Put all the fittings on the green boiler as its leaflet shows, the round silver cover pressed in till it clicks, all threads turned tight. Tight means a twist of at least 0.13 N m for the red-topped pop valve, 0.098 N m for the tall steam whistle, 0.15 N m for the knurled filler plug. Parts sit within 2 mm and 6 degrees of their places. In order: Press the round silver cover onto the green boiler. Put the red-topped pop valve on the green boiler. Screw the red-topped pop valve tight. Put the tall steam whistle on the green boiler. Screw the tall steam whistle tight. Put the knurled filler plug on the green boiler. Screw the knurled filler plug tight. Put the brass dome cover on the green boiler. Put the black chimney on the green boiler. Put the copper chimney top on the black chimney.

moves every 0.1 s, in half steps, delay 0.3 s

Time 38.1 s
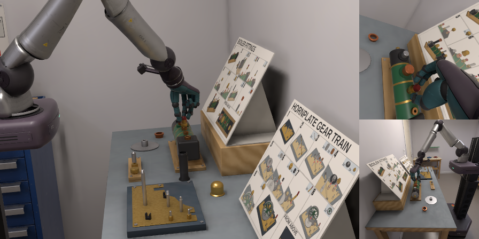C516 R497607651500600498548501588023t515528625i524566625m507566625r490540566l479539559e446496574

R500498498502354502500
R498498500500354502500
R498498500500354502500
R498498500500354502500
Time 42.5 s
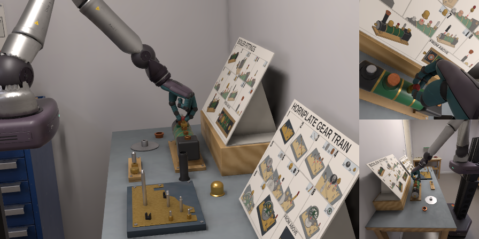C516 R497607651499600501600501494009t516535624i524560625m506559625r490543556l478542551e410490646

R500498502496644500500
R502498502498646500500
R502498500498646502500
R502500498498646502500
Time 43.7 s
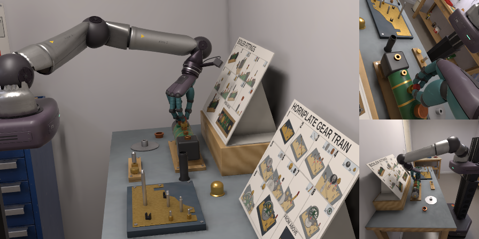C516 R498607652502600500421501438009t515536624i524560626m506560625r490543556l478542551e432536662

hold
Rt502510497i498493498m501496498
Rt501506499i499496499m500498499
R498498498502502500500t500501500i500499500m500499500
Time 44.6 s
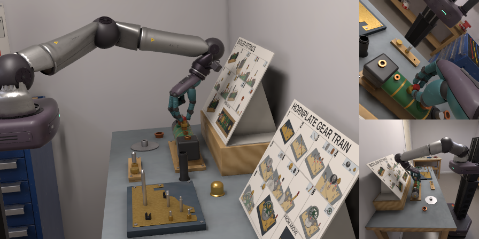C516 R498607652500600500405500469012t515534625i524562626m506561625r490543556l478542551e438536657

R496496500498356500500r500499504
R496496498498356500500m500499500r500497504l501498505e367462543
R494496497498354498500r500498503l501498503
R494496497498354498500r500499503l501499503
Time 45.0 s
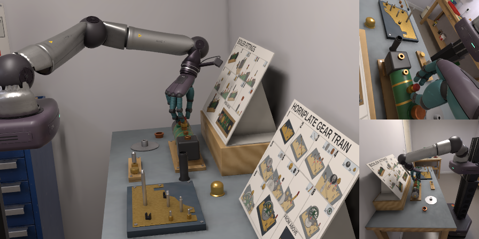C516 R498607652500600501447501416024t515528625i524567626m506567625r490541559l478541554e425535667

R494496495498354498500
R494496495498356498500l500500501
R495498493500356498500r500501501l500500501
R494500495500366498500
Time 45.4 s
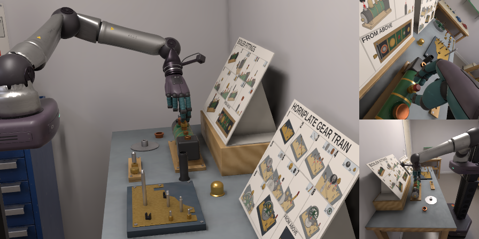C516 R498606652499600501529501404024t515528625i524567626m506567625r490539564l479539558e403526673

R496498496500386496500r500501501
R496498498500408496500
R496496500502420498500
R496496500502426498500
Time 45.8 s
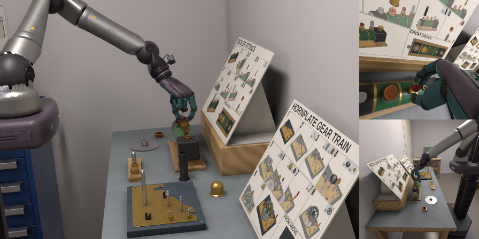C516 R497607651498600500591502459024t515528625i524567626m506566625r491540565l479539560e400503662

R498494498502432498500
R500492498502438498500
R498494498502440500500
R500494500504442500500
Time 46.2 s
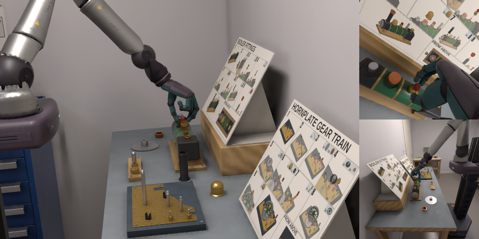C516 R497607651499600499600501510024t515528625i524567626m506566625r491540566l479539560e415487638

R500494498504440500500
R500494498504438500500
R500494496502436500500
R502494496502436500500e567558342
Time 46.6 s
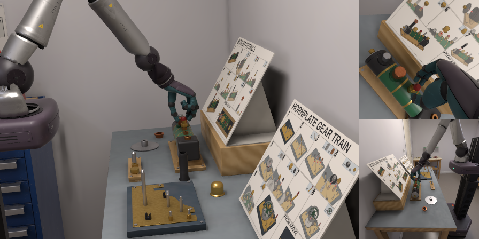C516 R497607651499600499589501545024t515528625i524567626m506566625r491540566l479539560e429483614

R502494498502430500500
R500496500504406500500e574620336
R502494498504382500500
R505494494504364500500
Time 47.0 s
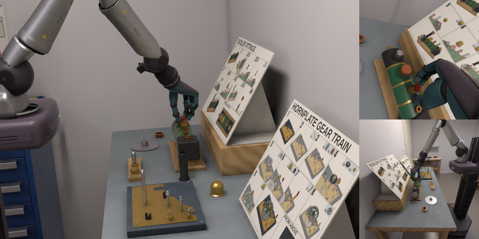C516 R497607651500600498566502575024t515528625i524567626m506566625r491540566l479539560e441488587

R505494492504358502500e574656459
R502496496502356502500
R500498500502356502500
R498498502502356502500
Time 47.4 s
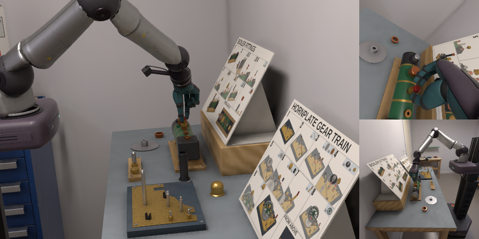C516 R497607651501600498509502600024t515528625i524567626m506566625r491540566l479539560e453511562

R498500500500356504500
R498500500498356502500
R496500502498356502500
R496500502498356502500e508524629
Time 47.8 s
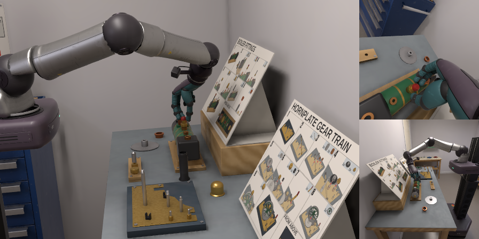C516 R498606651502600500431501572024t515528625i524567626m506566625r491540566l479539560e464530570

R496500502498366502500t500506500i500493500m500495500
R496500500496404502500
R496498498496446500500t500506500i500493500m500495500
Rt500505500i500498499m500495500
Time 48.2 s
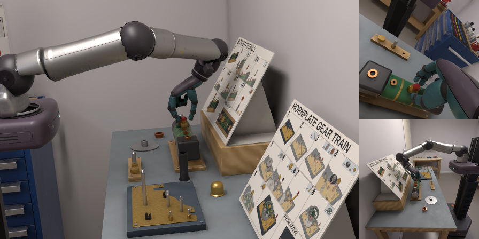C516 R498607652501600501400501494024t515528625i524567626m506566625r491540566l479539560e469536592

R498498498t500505500m500499500
R498498498500498500500t500504499i499495499m500498499
Rt501510496i499492498m500495497r499500498l500500498
Rt501513494i498490497m500493496r500500497l501500497
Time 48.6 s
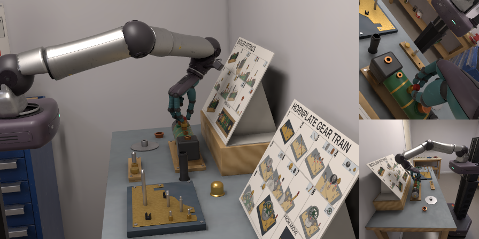C516 R498607652500600500412500453012t515534625i524561626m506561626r491540566l479539560e468536600

R498498498500512500500t501513495r500500497
R498498498500552500500r500500497l501501497
R498498496500598500500t501510497i499493498m500495498r500500497e506510436
R498498496500630500500r500500497l500500498
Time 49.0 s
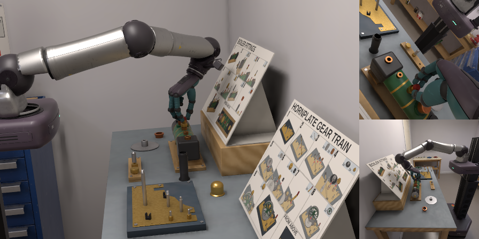C516 R498607652500600500412500452010t515535624i524560626m506561625r490540564l479539558e468536601

R498498496502642500500t502511497m499494498r500500497l500500498
R498498496502644500500t503513496i498493498m499493498l500500498
R498496496502646500500t503514495i498492497m499493497r500501498l500501498e471462363
R496496498502646500500t503515495m500493497l500501498
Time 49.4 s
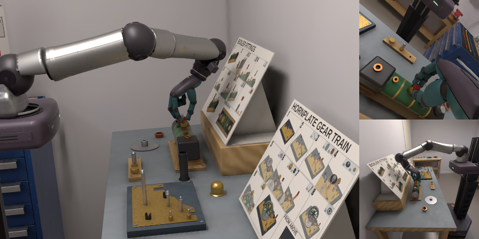C516 R498607651500600499400500496010t514535624i525559626m507561625r490540560l479540555e469536592

R496496498502646500500i498491497r499501499
R496496498502644500500r499501499l500501499
R496498500502644498500
R494498499502644498500
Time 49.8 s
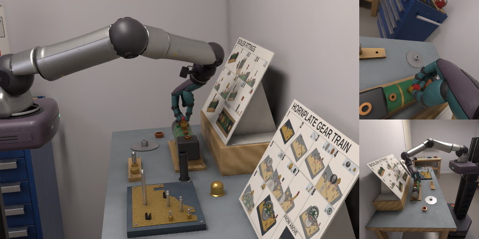C516 R498607651500600499432501573009t514535624i525559626m506560625r491541558l479541552e464530570

R494500499502638498500r500501499
R496498500502618498500
R496498500500594498500
R496498500500576498500t505515495r500501499
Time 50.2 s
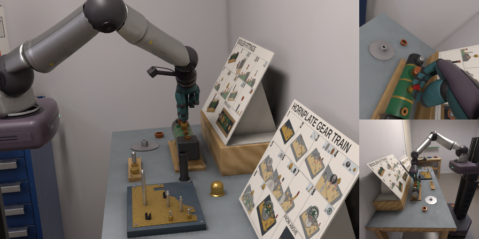C516 R497607651499600499511502599009t514535624i525558625m506560625r490542557l478542551e453510563

R496498500500570498500
R498498500498566498500
R498498500498562498500
R498498500498558500500
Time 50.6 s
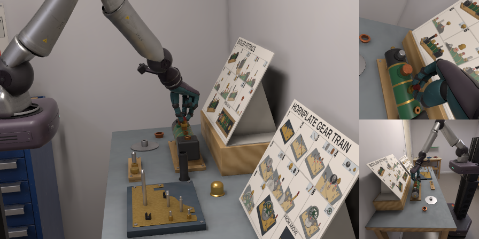C516 R497607651499600500568501574008t513535624i525558625m506560625r490542556l478542551e441489587

R498498500498558500500t506515495i497492497
R498500500498558500500
R498500500496562500500
R498498500498566500500
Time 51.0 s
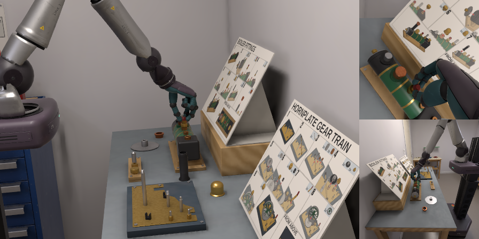C516 R497607651499600501590500543008t514535624i525558625m506560625r490543556l478542551e429483613

R498498502498568500500e393574654
R498498502498572498500e398590641
R498500500496592500500
R500498502496616500500
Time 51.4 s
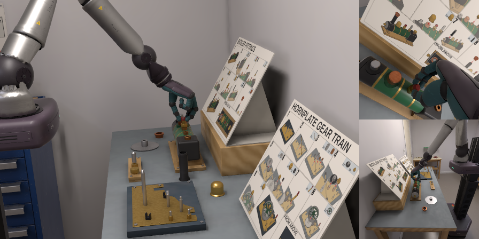C516 R497607651499600501600501507009t516535624i524559626m506559624r490543556l478542551e414487639

R500498504496634500500e447668613
R500498504496642500500t502516494m500496498
R500498502498644500500
R502498500498644500500
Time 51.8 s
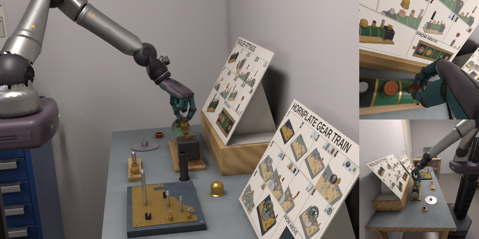C516 R497607651499600501590502456009t517535624i524559626m506559624r490543556l478542551e398506664

R500498498498644502500
R500500498500644502500t504514495i498490497m500493497
R500500496500644504500
R500498496502644504500
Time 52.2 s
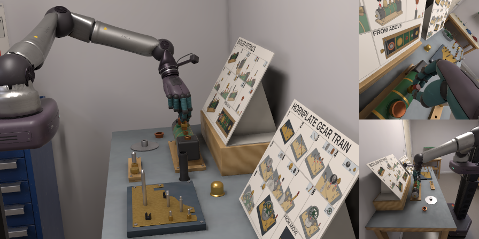C516 R497607652501600501525501403009t515536624i524559626m506561625r490543556l478542551e403528673

R500498496502644504500e625518432
R498498496502640502500
R498498496502602504500
hold
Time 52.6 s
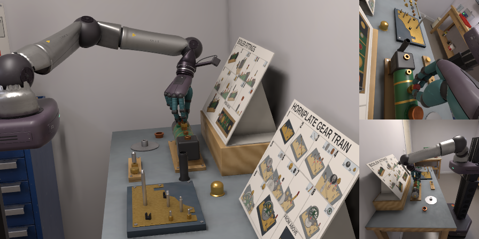C516 R498607652502600500443501418009t515536624i525559626m506561625r490543556l478542551e425536667

hold
R496498498502504500500
hold
hold
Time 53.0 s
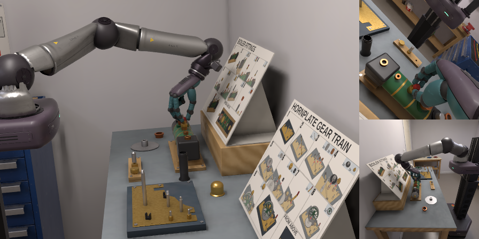C516 R498607652500600499405500469009t516536624i525559626m506560625r490543556l478542551e438536658

Rt502512496i498492497m500495498
R498498498502494500500t501505499i499497499m500498499
R498496498502456500500t500499500i500501500m500501500e480510518
R498494500500410500500t500497500i500503500m500503500
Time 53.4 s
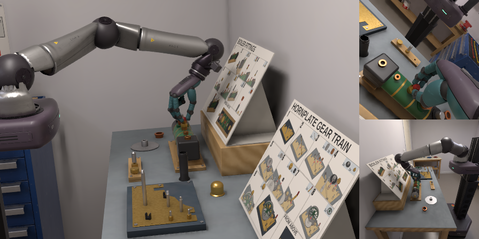C516 R498607652500600499404500470009t516535624i524559626m506560625r490543556l478542551e438536658

R496496500500378500500t500495500i500505500m500505500
R496496500498366500500t499493500i500507499m500506500r500499502l500499503
R496496498498362500500t499495500i499505499r500498506e380484559
R496496498498362500500i499502499m500501500r500499505l501497504
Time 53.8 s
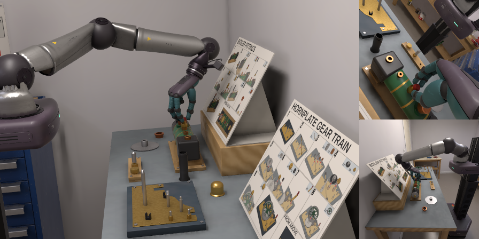C516 R498607652500600500418500442014t516533624i525562626m506563625r490543556l478542551e435537660

R496496498498362498500r500499503l501499505
R494496497498362498500i500499500r500498503
R494496497498362498500r500498503
R494498497498362498500r500499503l500500502
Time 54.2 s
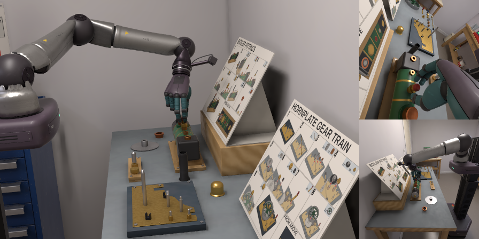C516 R498607652499600501486501401025t515527624i524567625m506567625r490541561l479539555e416534671

R496498496500362498500
R497500494500366498500
R497498494500378498500r500501501
R494498495500392498500r500501501
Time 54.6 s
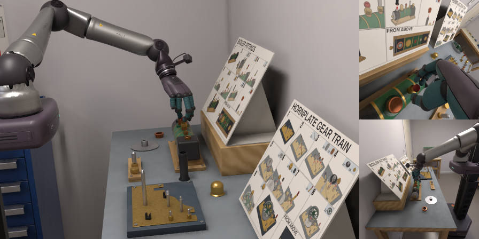C516 R497607652499600500563501422024t515527624i524567625m506567625r490539564l479539559e398521672

R496498498500404498500
R496496500502418498500
R498494500502430498500
R498494500504436498500
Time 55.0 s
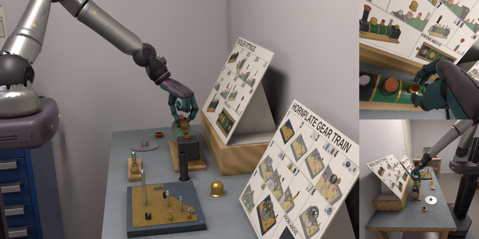C516 R497607651498600499598502482024t515527624i524566625m506567625r490540566l478539560e403498656

R500494498504440498500
R500494498504440498500
R500494498502440498500
R500494498502438500500
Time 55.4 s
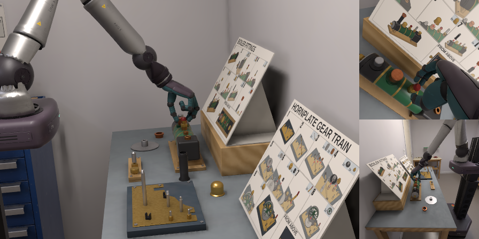C516 R497608651499600499597501525024t515527624i524566625m506567625r490540566l478539560e419485632

R500494498502438500500
R500494496504438500500
R500494498504426500500e575572324
R502494498504412500500
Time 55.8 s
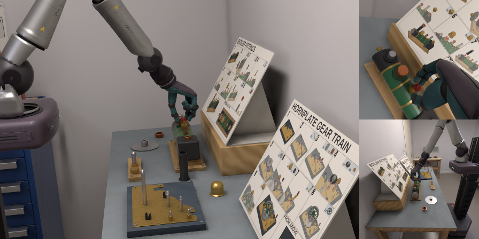C516 R497608651499600498581501558024t515527624i524566625m506567625r490540566l478539560e432483607

R504492498504398500500
R507492495504384500500e574652362
R505492494504372500500e570654416
R504494496504366502500
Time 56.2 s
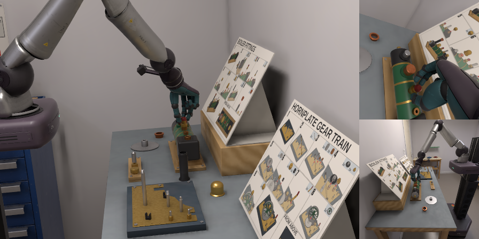C516 R497608652500600498547502588024t515527624i524566625m506567625r490540566l478539560e445493579

R502496498504362502500
R500498498502362502500
R498498498500362502500
R498498500500364502500
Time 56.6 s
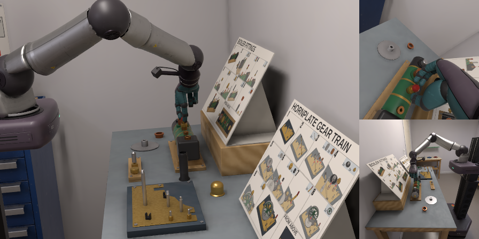C516 R498607651501600499474501597024t515527624i524566625m506567625r490540566l478539560e456518561

R498498502498364502500
R498500502498362502500
R496500500498362502500
R496500500498362502500e500514608
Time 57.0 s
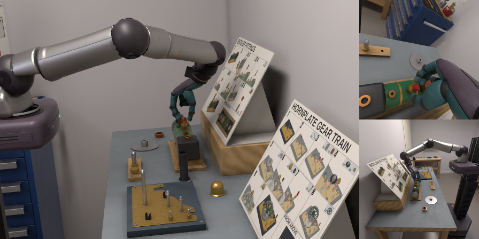C516 R498607651501600501412501547024t515527624i524566625m506567625r490540566l478539560e466532575

R496500500498378500500t500504500i500496500m500496500
R498498500498416500500
R498498498496456500500t500504500i500496500m500496500
Rt500503500i500496500m500496500
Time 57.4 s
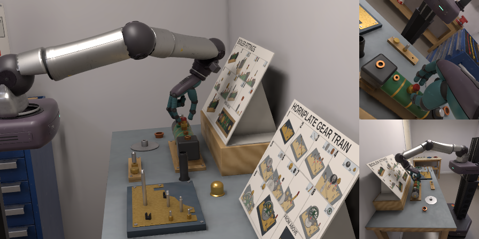C516 R498607652500600501406501467024t515527624i524566625m506566625r490540566l478539560e469536596

Rt500503500i500496500m500496500
Rt500503500i499500500m500496500
Rt500503500m500501500
Rt500501500i500498500m500499500
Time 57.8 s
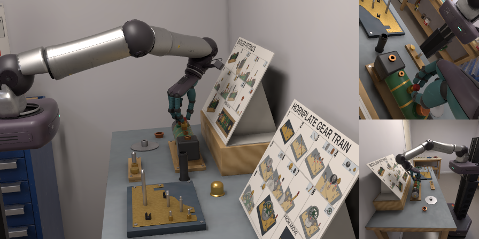C516 R498607652500600500418500442014t515532624i524562625m506561625r490540566l478539560e468535602

R498498498500518500500t501506498i500494499m500496498r500500499l500500499
R498500496502560500500t501511496i499491498m500492497r500500497l501500497
R498500496502600500500t501512496i498492497
R499498494502626500500t501509497i499494498m499494498r500500497l501501497e508508412
R499498494500636500500t502510497i499493498r500500497l501500498
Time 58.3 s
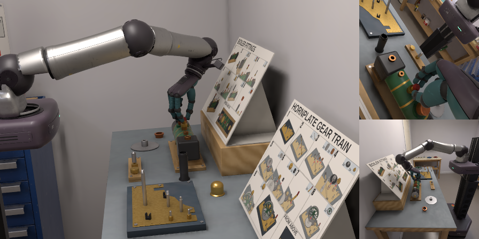C516 R498607652500600499417500444012t515534624i524561626m506561626r490540566l478539559e468536602

R498498496500640500500t502512496m500493497l500500498
R498498496502640500500t503513496m500493497r500500497l500500498
R496498496502640500500i498493497l500500498e466460368
R496498496502640500500r500501497l500501498
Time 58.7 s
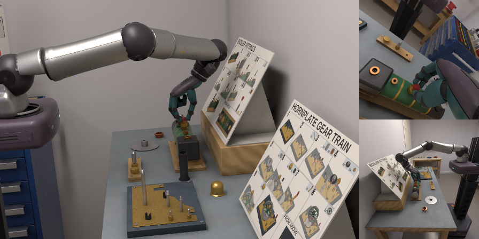C516 R498607652501600500400501506010t514535624i524560625m506560625r490540562l479540556e469536590

R496496496502640500500
R496496498502638500500
R494498497502638498500r499501499l500501498
R494498499502636498500
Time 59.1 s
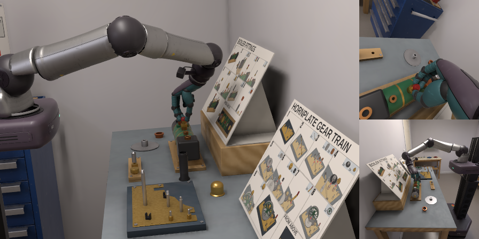C516 R498607651500600499437501578009t515535624i524560625m506559625r490540559l479540553e464529568

R492500499502628498500
R494500499502618498500r500501499
R494500499502600498500
R496498500500580498500
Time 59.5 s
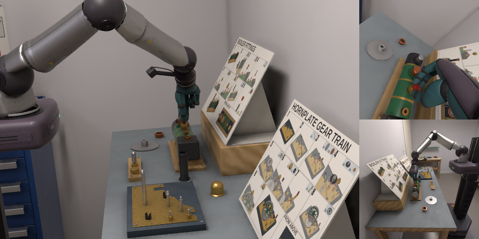C516 R498607651499600498515502599009t515535624i524560625m506559625r490541557l478542551e453509563

R496498500500568498500
R496498500498562498500
R496498500498560498500
R496498500498560498500
